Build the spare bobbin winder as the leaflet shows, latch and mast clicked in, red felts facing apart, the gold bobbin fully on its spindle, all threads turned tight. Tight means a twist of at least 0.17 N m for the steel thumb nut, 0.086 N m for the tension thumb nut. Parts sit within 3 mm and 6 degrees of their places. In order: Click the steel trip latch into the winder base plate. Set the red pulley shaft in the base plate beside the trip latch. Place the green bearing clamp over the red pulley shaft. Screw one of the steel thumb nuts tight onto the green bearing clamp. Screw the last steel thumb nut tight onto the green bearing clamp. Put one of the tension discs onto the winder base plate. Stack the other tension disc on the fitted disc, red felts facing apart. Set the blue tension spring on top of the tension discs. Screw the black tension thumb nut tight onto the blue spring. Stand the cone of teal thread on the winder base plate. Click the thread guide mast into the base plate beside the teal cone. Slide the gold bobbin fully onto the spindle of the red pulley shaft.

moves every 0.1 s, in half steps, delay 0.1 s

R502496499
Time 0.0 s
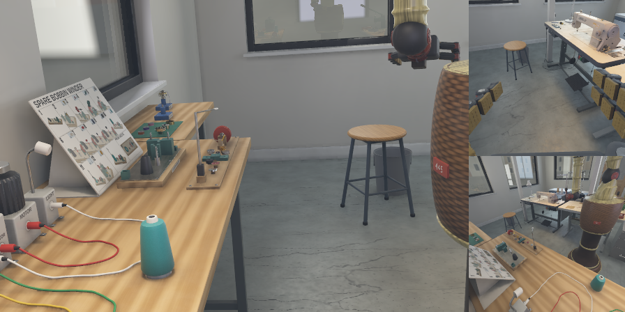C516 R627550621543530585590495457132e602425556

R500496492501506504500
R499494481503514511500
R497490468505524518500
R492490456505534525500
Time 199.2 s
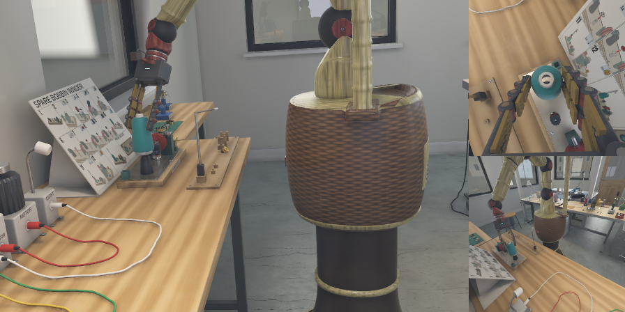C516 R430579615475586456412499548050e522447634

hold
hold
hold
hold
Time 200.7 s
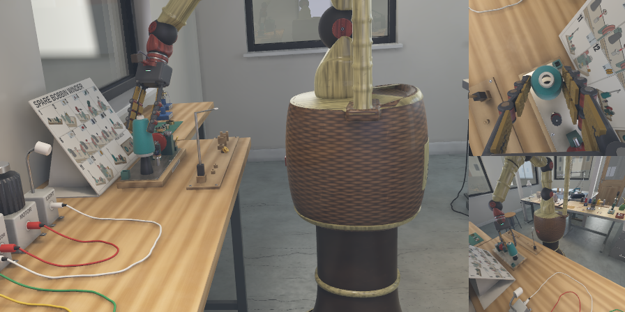C516 R431580615476586456412500548050e523449634

R504502501
R504502501
R502502501
R502502501
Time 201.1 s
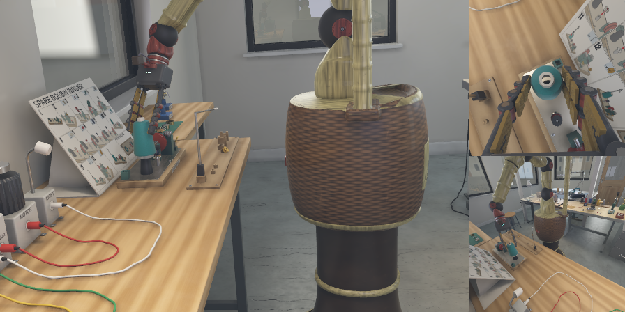C516 R431582615476586456412500548050e523450634

R504504501
R503506503
R501506502
R502506501
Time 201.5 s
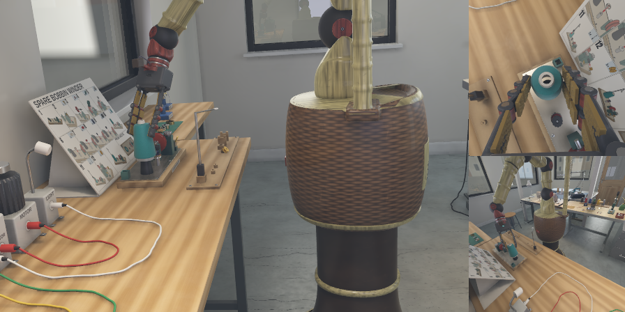C516 R431584615476586456412500548050e522451634

R504506501
R504508501
R504508501
R502508501
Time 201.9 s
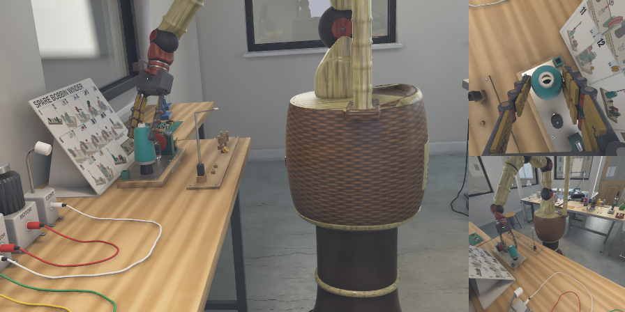C516 R431586615476586456412500548050e521452634

R502506501
R501506502
R503506503
R504508501
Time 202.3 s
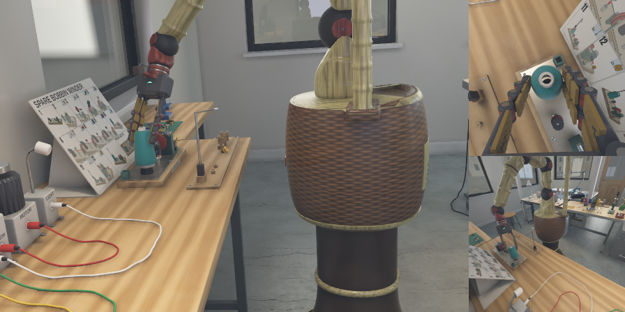C516 R431588615476586456412500548050e519453634

R502508501
R502506501
R504506501
R504506501
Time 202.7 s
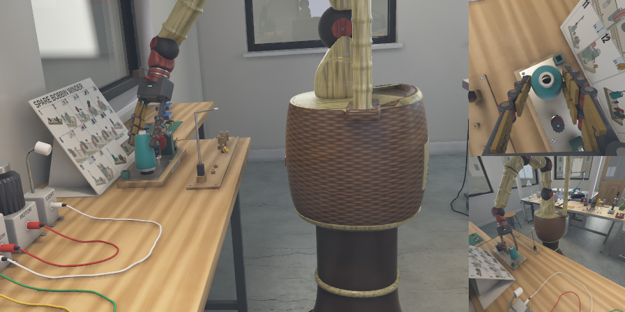C516 R430591615476586456412500548050e518455634

R504508501
R504508501
R504508501
R504506501
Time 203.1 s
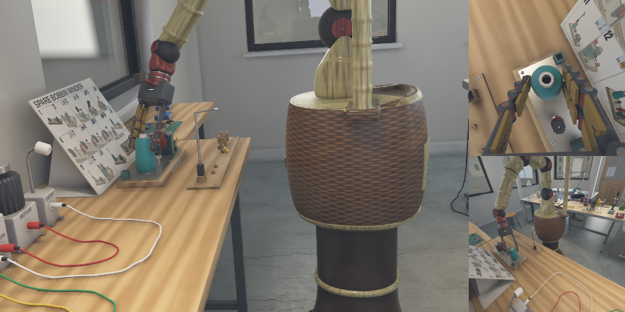C516 R431593615475586456412499548050e517456634

hold
R502496501500500500500
hold
hold
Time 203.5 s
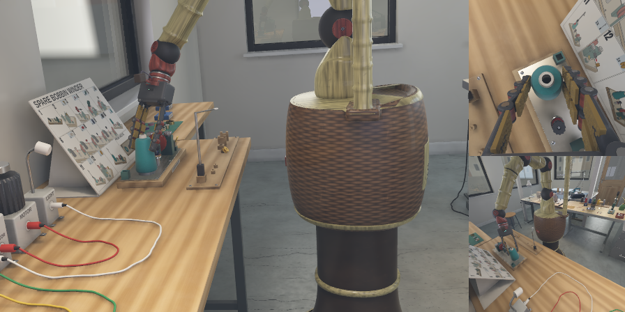C516 R430593615475586456412500548050e517456635

R504496501
hold
hold
R504496501500500500522
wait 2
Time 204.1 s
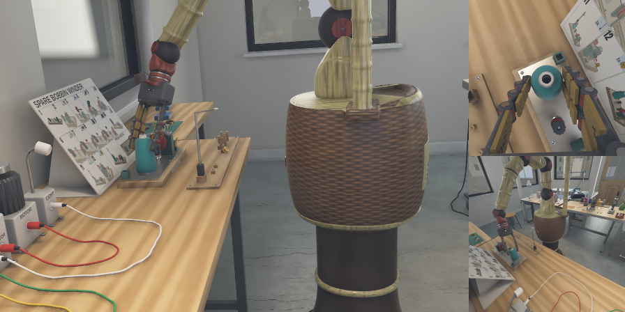C516 R431593615475586456412499548050e517456634

hold
hold
hold
hold
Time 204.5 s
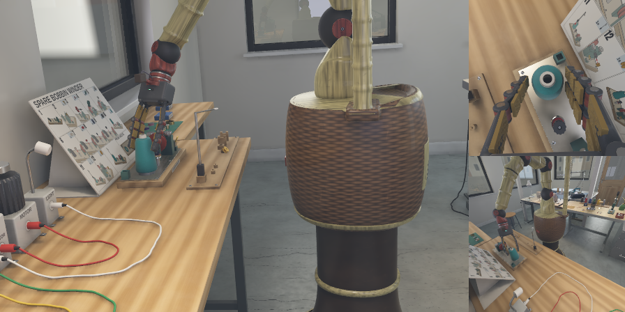C516 R431593615475586456412499548063e518456634

hold
hold
R501478502
R502456501
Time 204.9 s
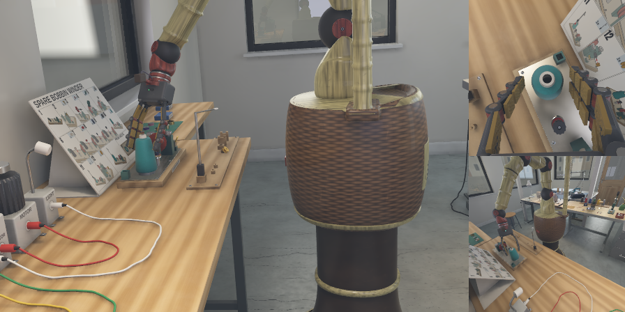C516 R431593615475586456412499548072e517456634

R507432498507498496500
R518424489519492493500
R538438472533488489500
R560460453542486485462
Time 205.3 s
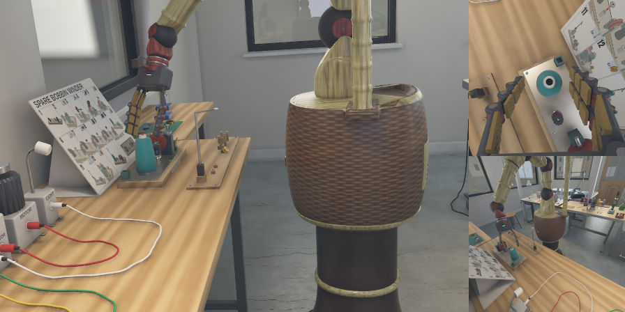C516 R432581614478589461411498546072e523447632

R572478442544484486500
R575488439542484485500
R578500440542484485500
R578508440542484485500e503504440
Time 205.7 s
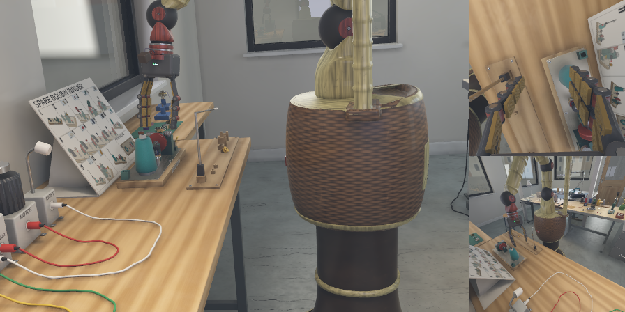C516 R446576602490599489407494536071e530437620

R575518445544484484500e490518435
R571530457544484484500e476530428
R559544470544484484500
R546556485544486484500
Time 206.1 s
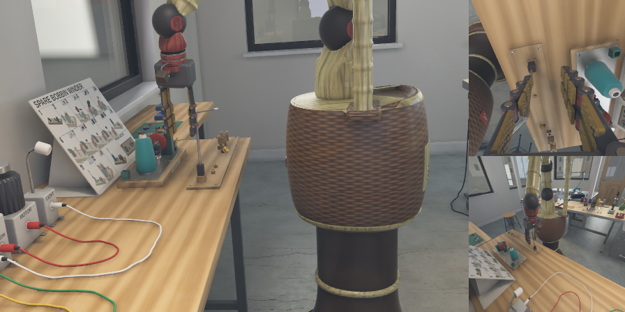C516 R462580590500598522403495522040e530439606

R532560499539488487500
R520556510530488490500
R512544514518492495500
R508530515509496498500
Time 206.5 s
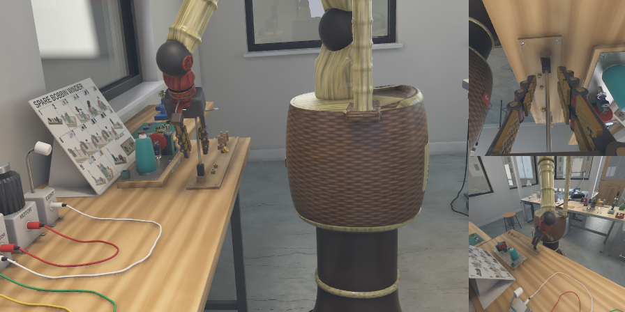C516 R469593589506586550401500512034e520452591

R505512510
hold
R502496501500500500500
hold
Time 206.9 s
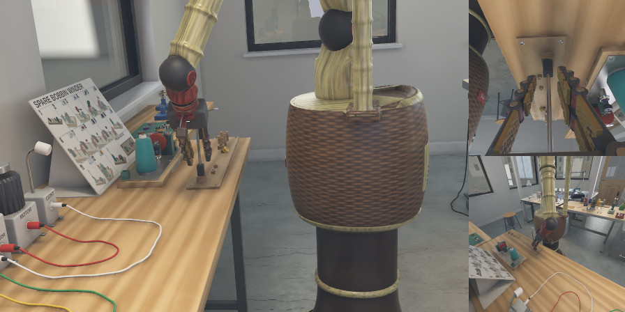C516 R470597591506584554401500510034e518455589

hold
R499510504
R498524508500498500494
R500528513
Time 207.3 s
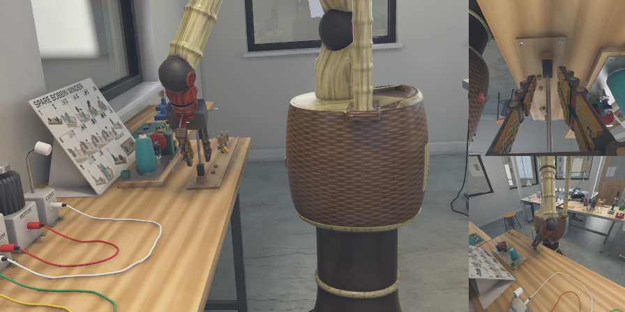C516 R469598591506584554401500510034e517456588

R504522514499500502500
R506518516
R504514514
R503508509500500500479
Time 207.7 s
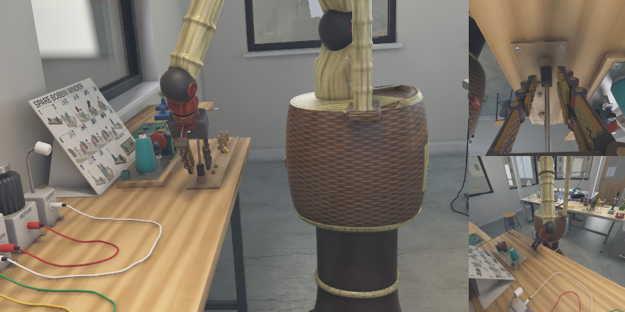C516 R469604594505584554400500510030e515459588

hold
hold
hold
hold
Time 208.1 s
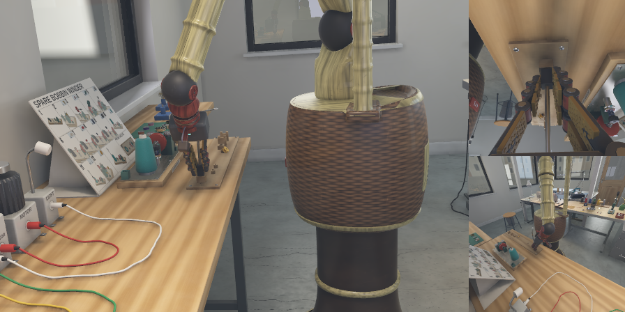C516 R469606595505584554400500510018e514460588

R502478501
R499460502
R491448502
R477444506
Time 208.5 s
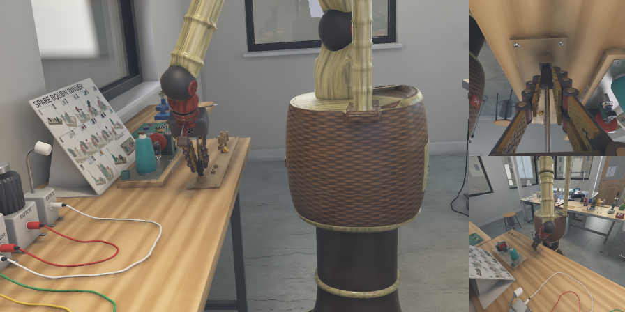C516 R469602595505584554400500510017e516458589

R449444510
R423448515
R407458518
R401466518500500500500
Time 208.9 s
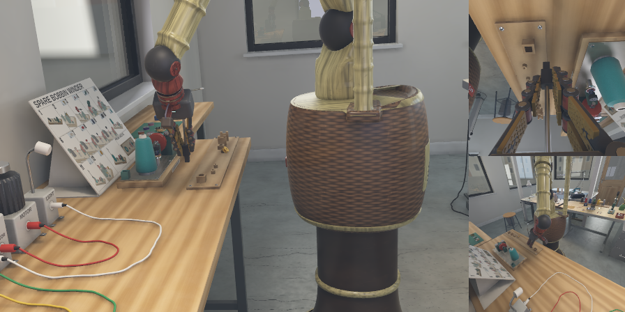C516 R458591596506584554401500510017e514454593

R401474518
R401480518499498502500
R401490518
R405502518
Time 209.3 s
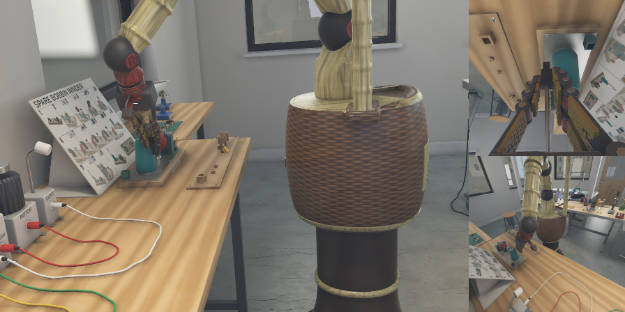C516 R436585600507584553401502510017e504458595

R425524515
R447540511
R475542505499498504500
R495534503
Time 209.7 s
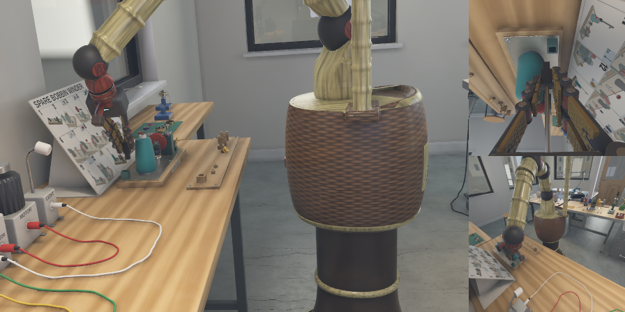C516 R418590603507584553401502510017e493469596

R504516501
R504502501
hold
hold
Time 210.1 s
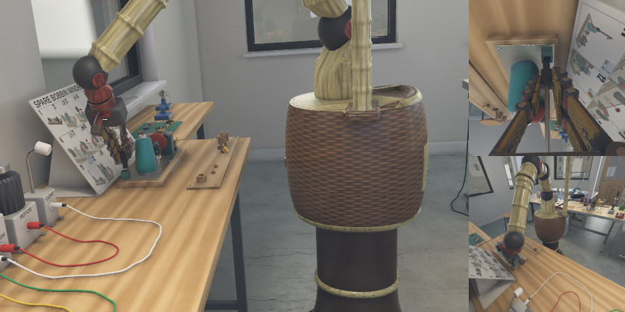C516 R417595603505585553400500510017e491471596

R502498501
R501500498500502500500
R499504496499504498500
R501504496
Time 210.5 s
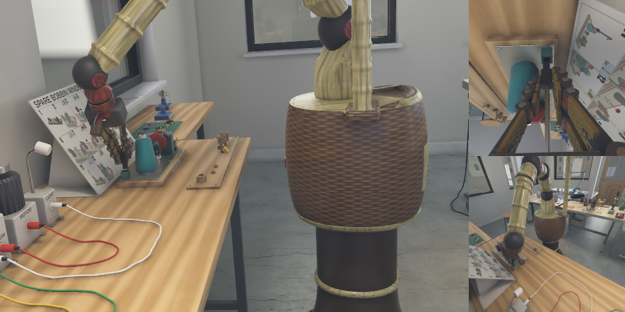C516 R417596603506585553401500510017e491472595

R501502498
R504502501
R504502501
R504502501
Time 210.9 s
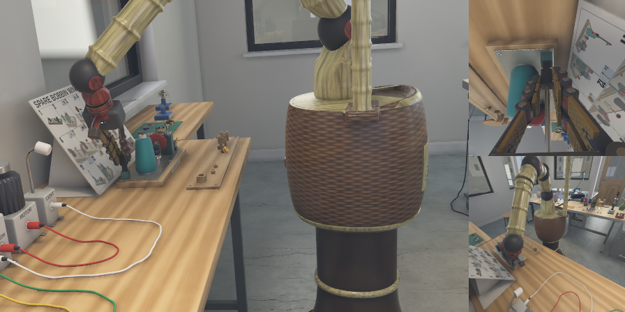C516 R416597602507585552401502511017e490474595

R504502501
R504506501
R504506501
R504506501
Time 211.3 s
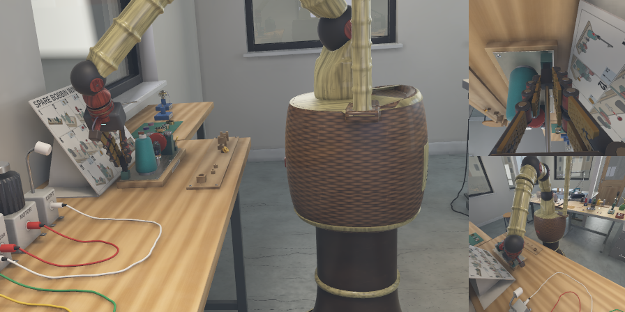C516 R416599602507585552401501511017e489474595

R504504501
R504504501
R504506501
R504506501
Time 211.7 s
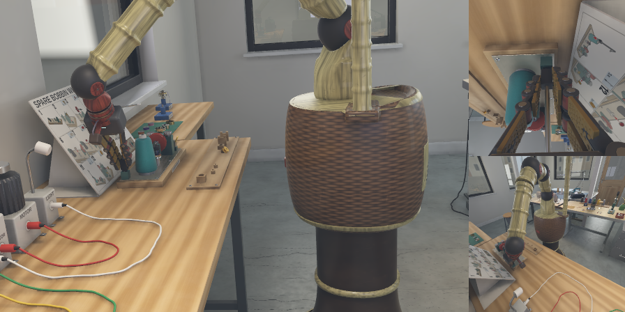C516 R416601602507585553401501511017e489476595

R504506501
R504508501
hold
hold
